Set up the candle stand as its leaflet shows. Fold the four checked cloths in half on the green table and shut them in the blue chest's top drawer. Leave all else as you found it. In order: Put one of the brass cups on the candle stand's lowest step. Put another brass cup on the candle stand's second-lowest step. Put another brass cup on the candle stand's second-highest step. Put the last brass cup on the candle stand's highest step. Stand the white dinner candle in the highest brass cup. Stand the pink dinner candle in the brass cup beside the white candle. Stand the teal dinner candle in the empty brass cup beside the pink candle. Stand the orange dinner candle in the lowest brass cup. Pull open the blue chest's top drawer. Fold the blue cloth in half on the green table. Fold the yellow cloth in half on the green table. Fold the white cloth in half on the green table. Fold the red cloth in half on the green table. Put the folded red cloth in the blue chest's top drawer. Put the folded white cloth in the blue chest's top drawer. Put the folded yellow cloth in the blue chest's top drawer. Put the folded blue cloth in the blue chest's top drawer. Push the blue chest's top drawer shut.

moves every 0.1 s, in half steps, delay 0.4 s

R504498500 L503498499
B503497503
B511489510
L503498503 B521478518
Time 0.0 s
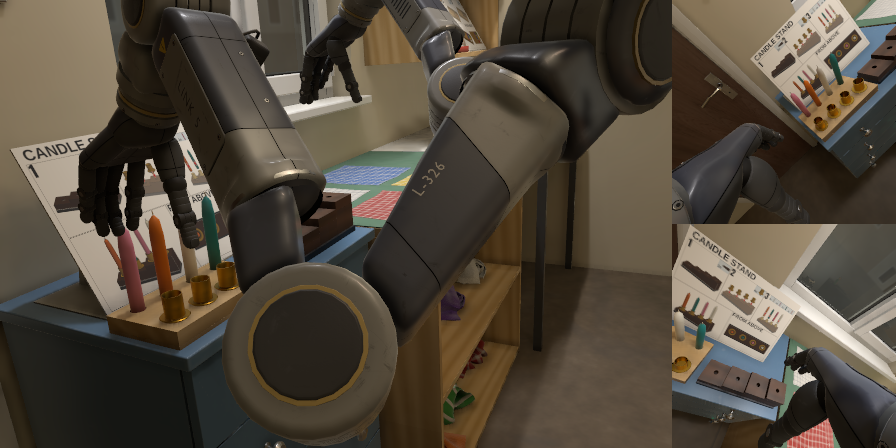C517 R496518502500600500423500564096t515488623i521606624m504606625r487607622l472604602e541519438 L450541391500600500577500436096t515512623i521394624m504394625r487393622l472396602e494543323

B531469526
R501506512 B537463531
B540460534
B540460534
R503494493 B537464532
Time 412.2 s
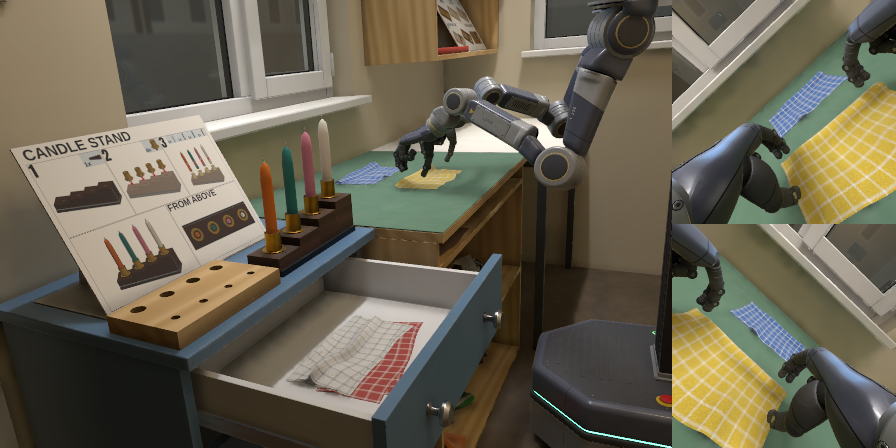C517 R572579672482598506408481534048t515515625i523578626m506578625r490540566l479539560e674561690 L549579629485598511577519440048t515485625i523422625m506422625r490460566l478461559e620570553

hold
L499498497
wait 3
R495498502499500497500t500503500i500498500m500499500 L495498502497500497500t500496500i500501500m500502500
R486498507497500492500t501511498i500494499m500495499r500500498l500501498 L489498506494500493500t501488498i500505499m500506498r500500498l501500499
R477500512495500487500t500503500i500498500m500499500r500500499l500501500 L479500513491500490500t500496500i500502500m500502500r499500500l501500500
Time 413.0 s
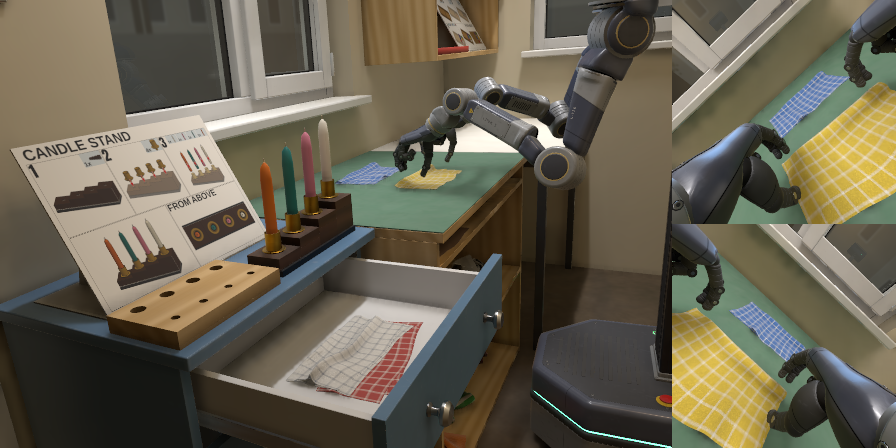C517 R573579672482598506408481534048t515515625i523578626m506578625r490540566l479539560e674562690 L548579629485598512577519440048t515485625i523422625m506422625r490460566l478461559e620570553

R474500515494500484500t501511498i500494499m500495499r500500498l500500499 L471500516490500487500t501489498i500506499m500506499r500500499l500500499
R472498514495500482500t499497501i500501500m500499501r500500501l500500501 L470498518489500486500t500504501i500500501m500500501r500500501l500500501
R472498514495500482500i500501500 L471498516489500486500
R475500513493500482500l500500501 L474500515489500484500
R475502511494500484500t500498500 L477504512489500486500m500499500
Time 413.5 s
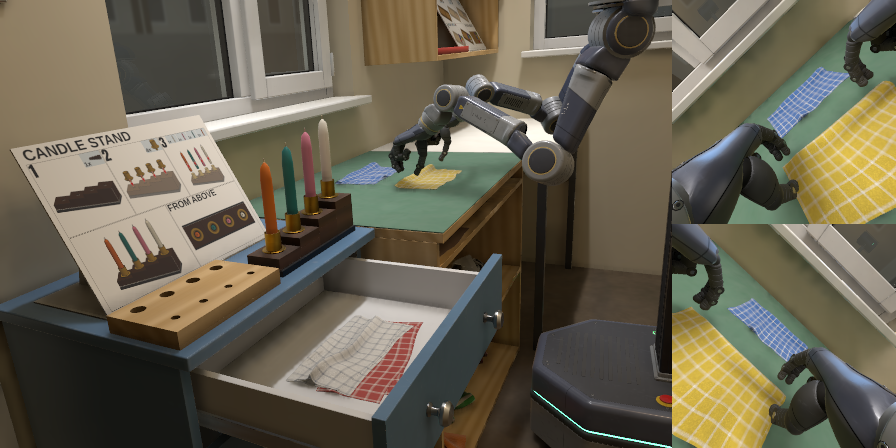C517 R569580674490599504407489534038t515522624i523574625m506575625r490540565l479540559e669558692 L545580631491599506578511439037t515477624i523425625m506426625r490460565l479461559e614567555

R483510508495500491500 L485510509492500492500
R497516503499500497500 L494516504
R503510499
R503502499 L503502497
hold
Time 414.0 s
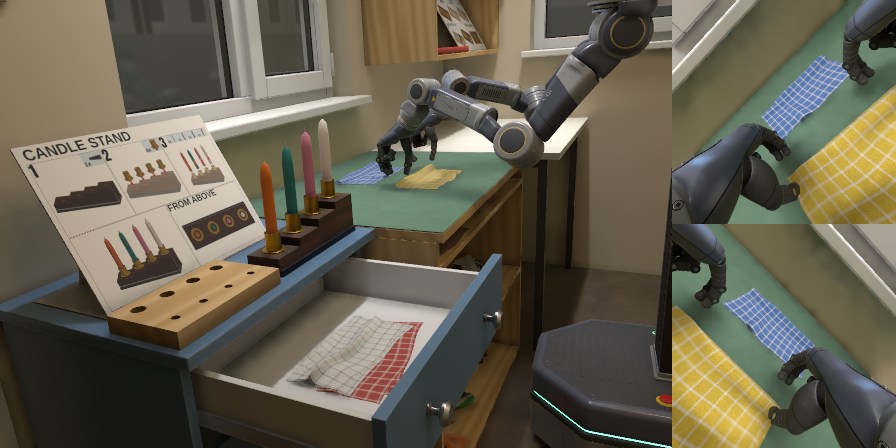C517 R562581677506600498406507534040t515520625i523574625m506574626r490540566l479539560e656549694 L538581634505600495579493439040t515481625i523425626m506426625r490460566l479461559e600557562

hold
R500502500 L500502500
R500506500 L500506500
R503508499 L503508499
R503510499 L503510499
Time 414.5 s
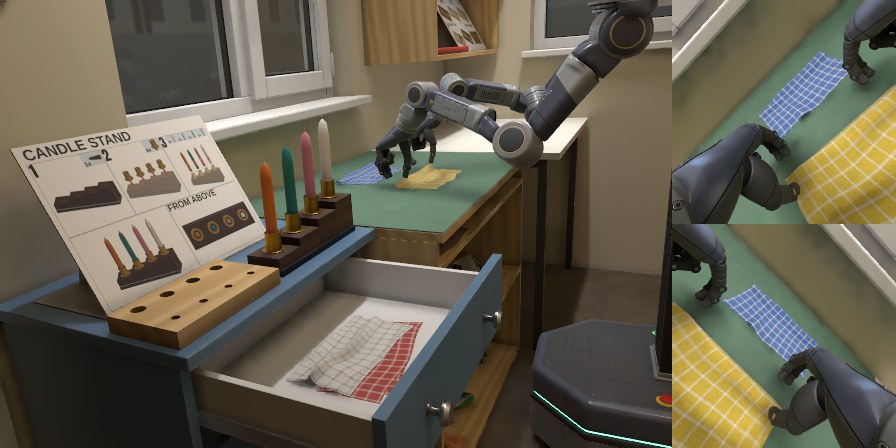C517 R562583678507600498406507534040t515520624i523574625m506574626r490540566l479539560e656549693 L537583634505600495579493439040t515481625i523425626m506426625r490460566l479461559e600557562

R502512501 L503512499
R502512501 L503514499
R503512499 L502512501
R503512499e501498503 L502510501
R503510499 L503510499
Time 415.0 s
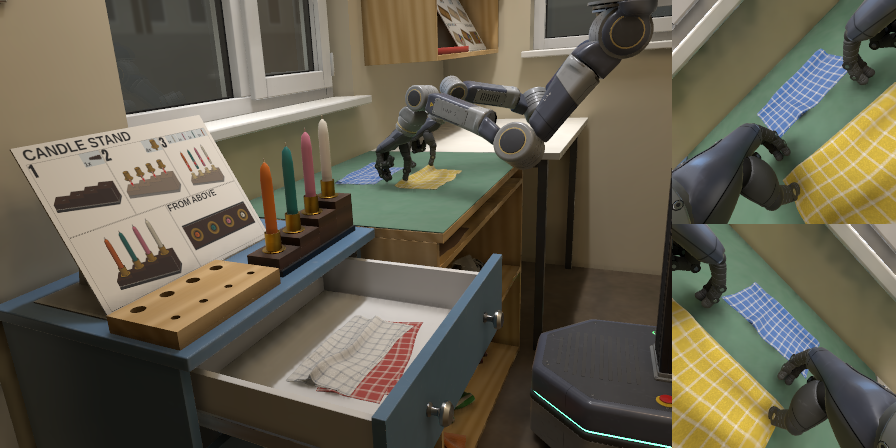C517 R562585678507600498406507534040t515520624i523574625m506574626r490540566l479539560e656550693 L537585634505600495579493439040t515481625i523425626m506426625r490460566l479461559e600557562

R502506501 L503508499
hold
Rm500501500 Li501500499
hold
hold
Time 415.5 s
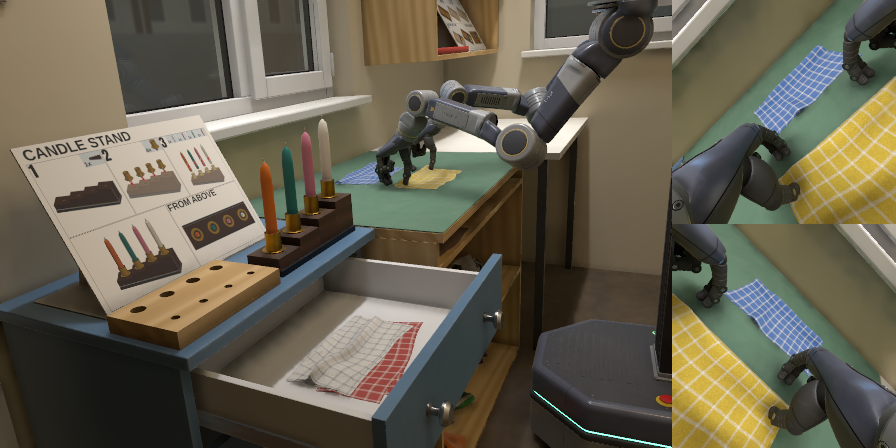C517 R562588678506600498406507534040t515520624i523574625m506574625r490540566l479539560e657551693 L537588635505600496579493439040t515481625i523426626m506426625r490460566l479461559e601558562

R505504498500500500500t500504500i500497500m500497500 L503504497t500494499i500503500m500504500
R508504497t500505500i500496500m500496500 L507504494500500500500m500505500
R508504497500500500500t500505500m500495500 L510504493502500501500i500504500
R511504496500500500500t500504500m500495500 L510504493t500497500m500505500
R511504494500500500500t500504500i500495500m500495500 L509504495500500500500t500497500i500505500m500505500
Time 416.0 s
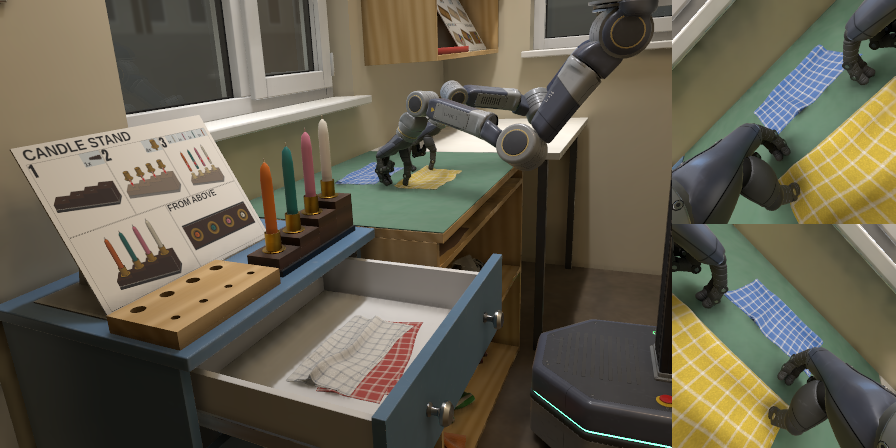C517 R562588678506600498406506534039t515520624i523574625m506574625r490540566l479539560e657551693 L537588635505600496579494439040t515481625i524426625m507426625r490460566l479461559e602558562

R511504496500500500500t500504500i500495500m500495500 L509504495m500505500
R511504496502500501500t500504500i500495500m500495500 L510504493499500502500t500497500i500505500m500505500
Rt500504500i500494500m500495500 L510504493i500506500m500505500
R509504495500500500500t500504500i500493500m500495500 L509504495500500500500t500497500m500505500
R511506496500500500500t500504500i500492499m500495500 L507504494t500497500i499506499m500505500
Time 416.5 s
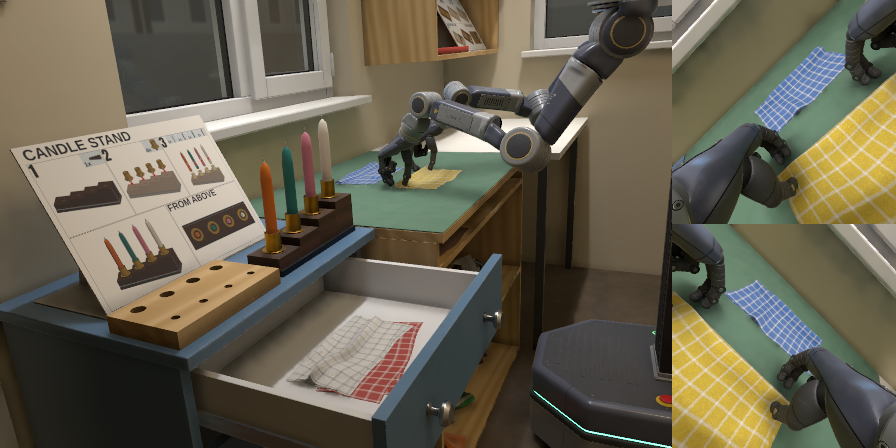C517 R563588677504600498406504534027t515527624i524572626m506566625r490540566l479539560e659552693 L538588634503600498579496439028t515473624i524427625m507434625r490460566l479461559e603560561

R511506496t500504500i499491499m500495500 L508504492500500500500t499497500i499507499m500505500
R511506496500498500500t500504500i499492499m500495500 L510504493t499497500m500505500
R508504497t500504500i500494500m500495500 L506504496500500500500t499497500i500504500m500506499e499500493
Rt500503500i500495500m500495500 Lt500496500i500503500m500506499
Rt500504500i500495500m500494499 Lt500496500i500504500m500506499
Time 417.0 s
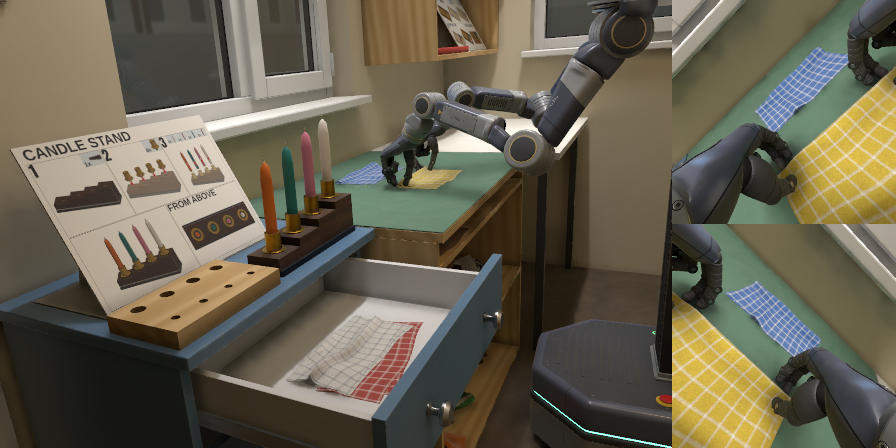C517 R564588677502600499406502535014t515533624i524567626m506558625r490540566l479539560e661554693 L539588633502600499579498439018t516469624i524432625m507442625r490460566l479461559e605561560

Rt500505500i500494500m500499499 Lt500496500i500504500m500505500
Rt500506500i500494500 Lt500495500i500504500m499505500
Rt500502499i500492499 Lt500494500i500504501m499505500
Rt500508497i499494498m499494498 Lt499498499i500504500
Rt501520492i497489495m499488495r500500497l500500498 Li500506500
